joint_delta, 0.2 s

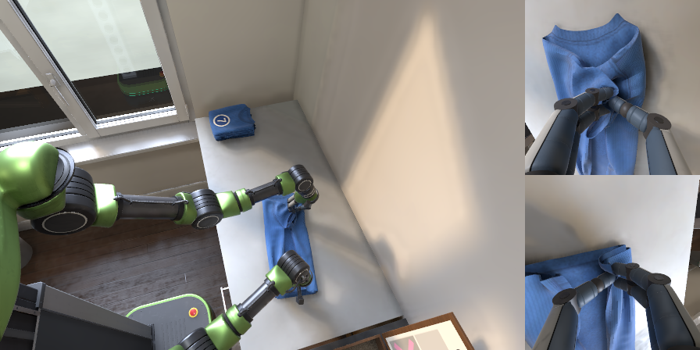R joints -26 29 70 -12 -83 -145, 577 27 827, -34 5 -94, -93 15 35, 0, tips 0 -5 141, 12 7 144, -12 8 144. L joints 8 42 51 10 -71 155, 710 306 844, -26 7 -96, 93 -26 -27, 0, tips 0 4 141, 12 -7 144, -12 -6 144. Torso joints 609. Base. Camera 431 -192 1925, 15 54 -83, 97 -25 1

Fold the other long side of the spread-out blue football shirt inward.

R497492511502491502500t500512494i500489495m500488495 L501495509501498500500t500489495i500512495m500510495
